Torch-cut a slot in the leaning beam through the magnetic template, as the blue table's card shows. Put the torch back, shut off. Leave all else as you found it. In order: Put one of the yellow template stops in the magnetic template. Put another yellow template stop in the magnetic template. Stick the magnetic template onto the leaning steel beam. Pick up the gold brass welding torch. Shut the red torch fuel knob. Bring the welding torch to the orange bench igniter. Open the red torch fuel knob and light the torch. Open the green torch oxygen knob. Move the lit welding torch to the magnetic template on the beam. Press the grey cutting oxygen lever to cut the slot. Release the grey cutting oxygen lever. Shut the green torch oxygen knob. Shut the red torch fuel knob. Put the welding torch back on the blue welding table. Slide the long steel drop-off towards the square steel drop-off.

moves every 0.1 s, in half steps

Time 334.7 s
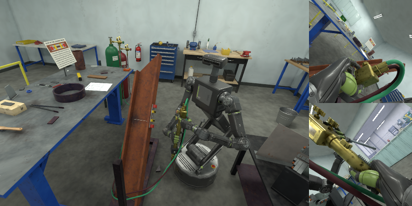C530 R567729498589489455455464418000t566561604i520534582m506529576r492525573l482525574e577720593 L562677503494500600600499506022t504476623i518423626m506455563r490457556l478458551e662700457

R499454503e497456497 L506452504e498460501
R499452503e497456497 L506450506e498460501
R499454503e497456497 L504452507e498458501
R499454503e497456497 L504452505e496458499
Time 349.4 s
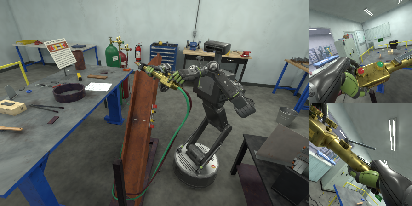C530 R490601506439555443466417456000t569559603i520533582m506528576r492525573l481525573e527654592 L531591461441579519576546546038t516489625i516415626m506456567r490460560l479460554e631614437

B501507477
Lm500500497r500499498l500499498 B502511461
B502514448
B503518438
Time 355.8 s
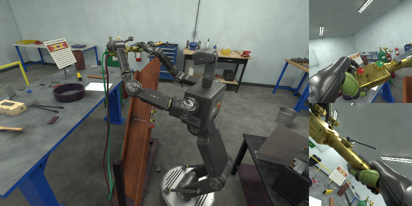C530 R459576604425548546451413509000t573561600i520534582m506528575r492525573l482525574e562626580 L429568550493574567562556445039t516490624i516416626m506455563r490457556l478458551e475598455

Re503502503
Re503502503
Re503502503
Re503502503
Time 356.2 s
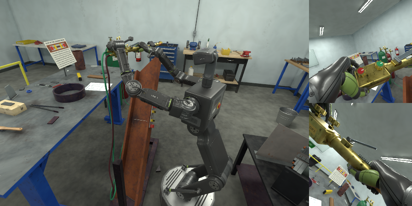C530 R459576604425547546451413509000t573561600i520534582m506528575r492525573l482525574e562626580 L429568550493573567562556445039t516490624i516416626m506455563r490457556l478458551e475598455

Re503502503
Re503502503 L508490498503500503500
Re503502503
Re503502503
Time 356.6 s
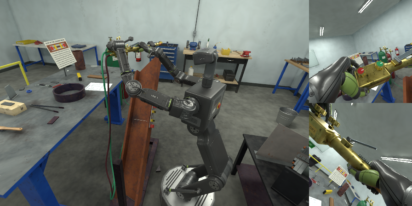C530 R459576604425547546451413509000t573561600i520534582m506528575r492525573l482525574e562626580 L429568550493573568562556445039t516490624i516416626m506455563r490457556l478458551e475598455

Re503502503
Re503502503
Re503502503
Re503502503
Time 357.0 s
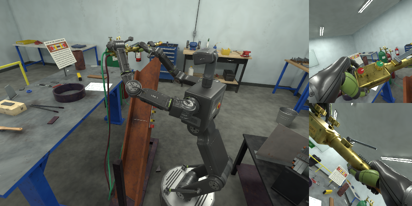C530 R459576604425547547451413509000t573561600i520534582m506528575r492525573l482525574e562626580 L429568550493573568562556445039t516490624i516416626m506455563r490457556l478458551e475598455

Re503502503
Re503502503
Re503502503
Re503502503
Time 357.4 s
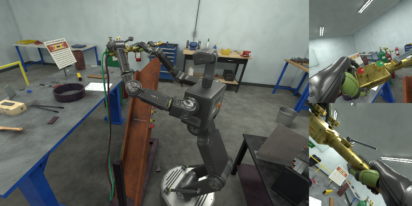C530 R459576604425547546451413509000t574561600i520534583m506528575r492525573l482525574e562626580 L429568550493573568562556445039t516490624i516416626m506455563r490457556l478458551e475598455

Re503502503
Re503502503
Re503502503
Re503502503
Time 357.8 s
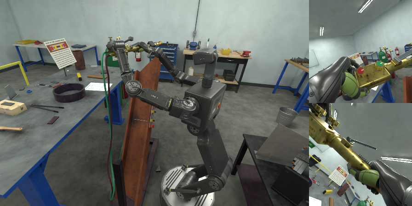C530 R459576604425547546451413509000t574561600i520534583m506528575r492525573l482525574e562626580 L429568550493573568562556445039t516490624i516416626m506455563r490457556l478458551e475598455

Re503502503
Re503502503 Lt501462492
Re503502503
Re503502503
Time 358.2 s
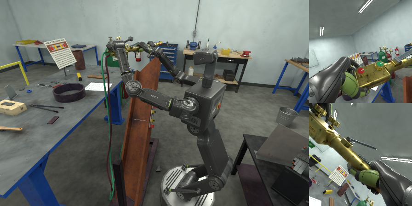C530 R459576604425547546451413509000t574561600i520534583m506528575r492525573l482525574e562626580 L429568550493573568562556445040t516490624i516416626m506455563r490457556l478458551e475598455

Re503502503
Re503502503
Re503502503 L508492498
R503482495495498497500e503498501 L508482498504500505500e502502508
R501466496497498503500e500492500 L510466499506498506500e506492511
